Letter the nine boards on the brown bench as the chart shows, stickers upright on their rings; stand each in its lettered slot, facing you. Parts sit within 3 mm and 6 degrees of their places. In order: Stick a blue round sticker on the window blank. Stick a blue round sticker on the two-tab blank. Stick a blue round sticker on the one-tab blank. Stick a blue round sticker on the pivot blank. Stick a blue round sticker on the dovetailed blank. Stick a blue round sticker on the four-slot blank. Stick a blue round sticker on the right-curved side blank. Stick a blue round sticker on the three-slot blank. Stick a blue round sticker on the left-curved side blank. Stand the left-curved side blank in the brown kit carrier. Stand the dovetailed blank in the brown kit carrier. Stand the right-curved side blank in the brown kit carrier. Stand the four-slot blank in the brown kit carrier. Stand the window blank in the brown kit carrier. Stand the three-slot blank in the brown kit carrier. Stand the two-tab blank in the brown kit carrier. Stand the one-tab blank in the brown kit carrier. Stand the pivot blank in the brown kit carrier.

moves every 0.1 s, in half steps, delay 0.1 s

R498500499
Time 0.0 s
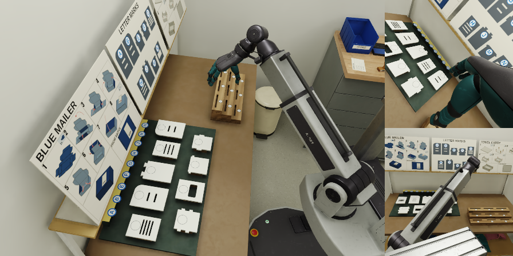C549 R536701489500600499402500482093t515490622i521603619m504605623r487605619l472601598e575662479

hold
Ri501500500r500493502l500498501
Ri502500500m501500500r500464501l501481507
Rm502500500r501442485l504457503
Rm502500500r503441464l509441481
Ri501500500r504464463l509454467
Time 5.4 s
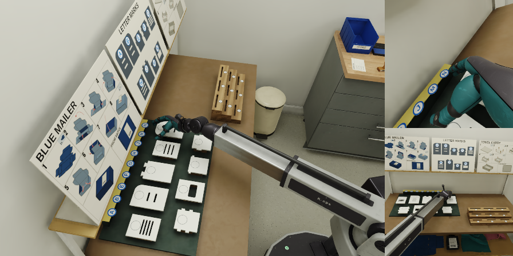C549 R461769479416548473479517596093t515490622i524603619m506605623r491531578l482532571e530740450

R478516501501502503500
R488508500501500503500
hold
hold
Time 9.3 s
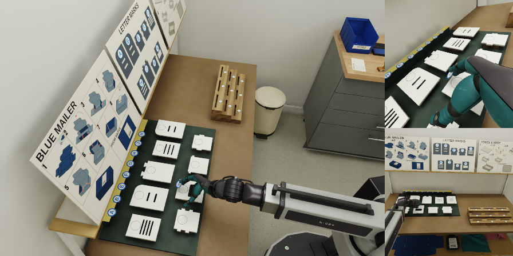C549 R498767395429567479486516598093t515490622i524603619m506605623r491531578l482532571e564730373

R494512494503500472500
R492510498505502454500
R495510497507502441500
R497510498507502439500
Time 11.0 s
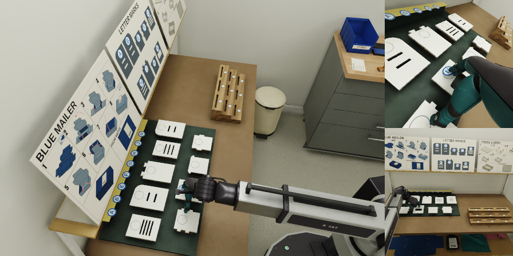C549 R499773394477596485497515599093t515490622i524603619m506605623r491531578l482532571e540721370

R498514499507496453500
R494516499508496449500
R491516499506498452500
R490516501505500454500
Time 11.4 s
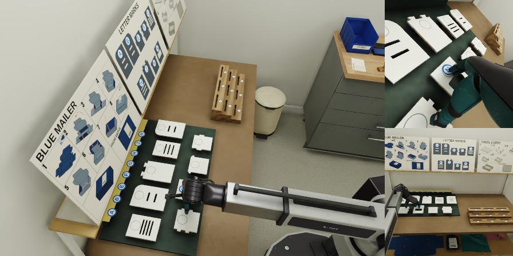C549 R500775394502599489499511599093t515490622i524603619m506605623r491531578l482532571e528722368

R489518498503500457500
R494516499500500472500
hold
hold
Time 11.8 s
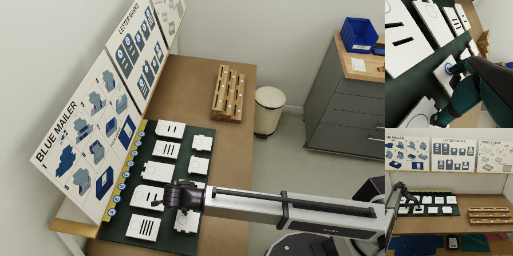C549 R499776394529595493501507600093t515490622i523604619m506606622r491531578l482532571e512725367

R502508501495502504500
R508500502492500525500
R514492504489500549500
R519490504488500558500
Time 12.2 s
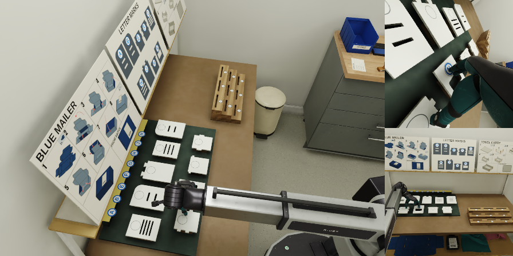C549 R499776394523597493501508600093t515490622i524604619m506605623r491531578l482532571e516724367

R518490501490500555500
R515486502492500551500
R513480501493500550500
R509478501495500544500
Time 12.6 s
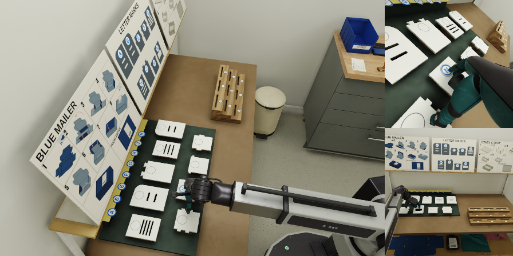C549 R502774394484598486496513599093t515490622i524603619m506605623r491531578l482532571e539722370

R506480501495500535500
R502488501498500520500
R500496500
hold
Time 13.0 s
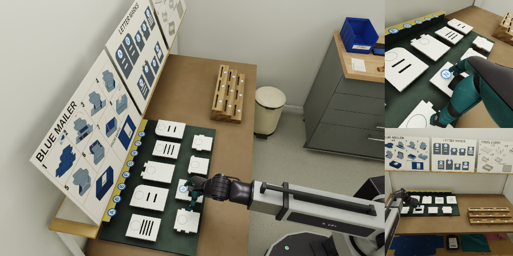C549 R502769394461590483492515599093t515490622i524603619m506605623r491531578l482532571e552722371

hold
R475498506499500506500
R449496511497500512500
R425500520498500520500
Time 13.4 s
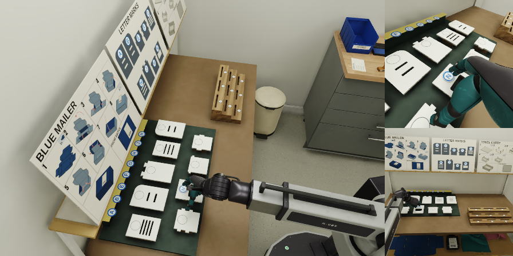C549 R499769395458589482492515598093t515490622i524603619m506605623r491531578l482532571e551722371

R410506525496498526500
R402508527496498530500
R396506528495498535500
R396504526496498537500
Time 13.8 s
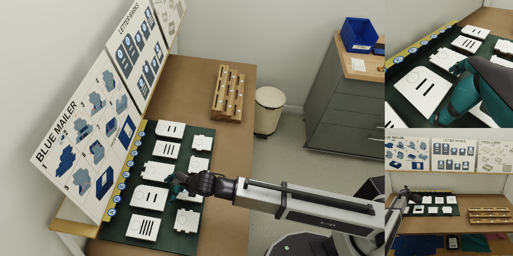C549 R476770401440577479487516598093t515490622i524603619m506605623r491531578l482532571e537728378

R400504526495500539500
R410502525494500536500
R421502522495498532500
R436504517496498526500
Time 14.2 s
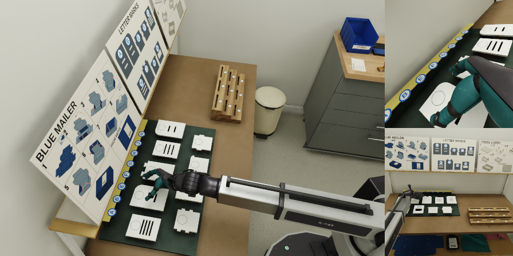C549 R456770406423559475481516597093t515490622i524603619m506605623r491531578l482532571e525736385

R447506515496500521500
R456506511499500518500
R465508507499500513500
R480506502499500509500
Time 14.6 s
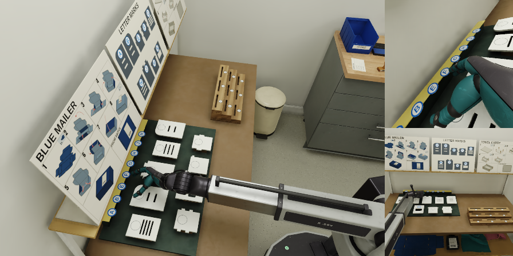C549 R445771408416548474479515597093t515490622i524603619m506605623r491531578l482532571e519742388

hold
hold
hold
R498500499499500502500
R496502500499500506500
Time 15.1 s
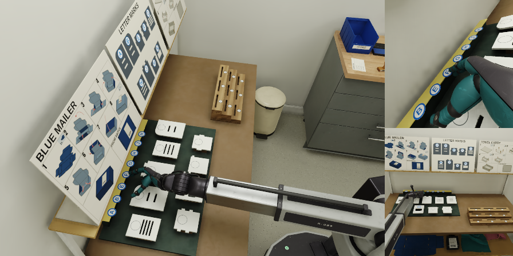C549 R445771408415546474479515596093t515490622i524603619m506605623r491531578l482532571e519743388

R497500501498500511500
R500498500497500512500
R501492498
R500488500501500503500
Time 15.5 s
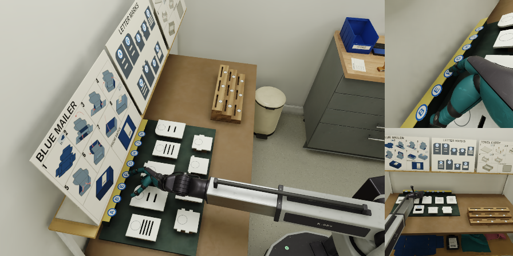C549 R444771408412540473478515596093t515490622i524603619m506605623r491531578l482532571e519745388

R500482500
R504478498
R523478481499500497500
R546482462501500494500
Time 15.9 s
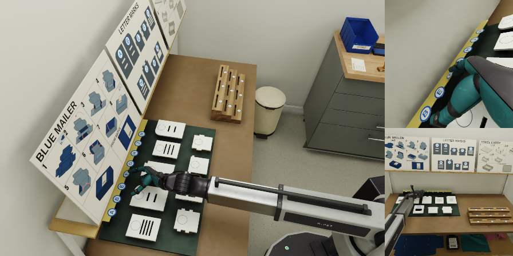C549 R445766407412539473477515596093t515490622i524603619m506605623r491531578l482532571e522741386

R571494440502502489500
R586504423501502487500
R593508416503500483500
R592508413502500480500
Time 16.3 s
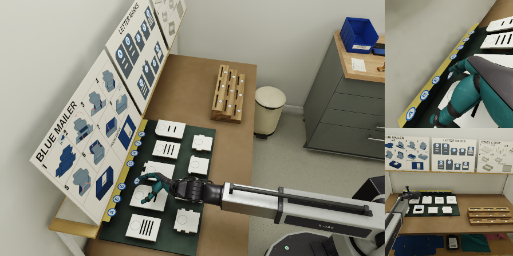C549 R461765394415546475480515597093t515490622i524603619m506605623r491531578l482532571e538737373

R593504411502500478500
R591500412502500478500
R585498418502500480500
R577498427501500482500
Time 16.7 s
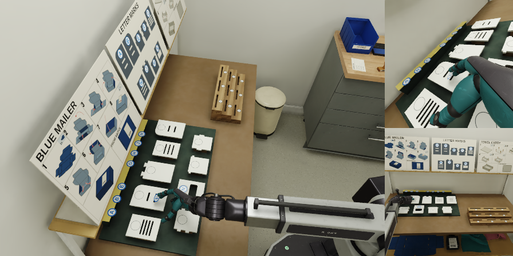C549 R482766376423559477483516597093t515490622i524603619m506605623r491531578l482532571e554732356

R565498439500500484500
R551502451500500488500
R539508463501500491500
R527514472501500491500
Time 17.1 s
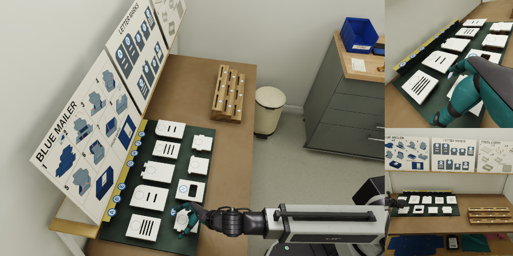C549 R494766365428565478485517597093t515490622i524603619m506605623r491531578l482532571e562729349

R509514485500500484500
R497512493503502472500
R494512499506502455500
R496510500507502441500
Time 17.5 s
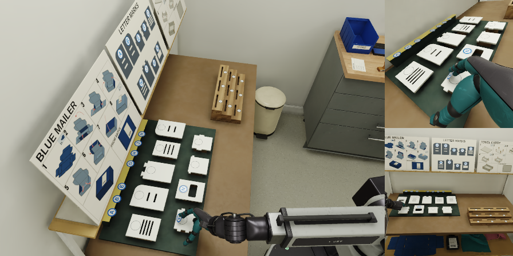C549 R498769361439577480489517598093t515490622i524603619m506605623r491531578l482532571e557726344

R496512500508502437500
R496512500506502443500
R496508500505500465500
R497502501
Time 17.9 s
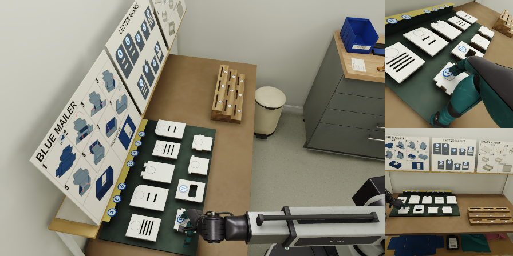C549 R499772361475596485497515599093t515490622i524603619m506605623r491531578l482532571e540721342

hold
hold
hold
R497508501503498476500
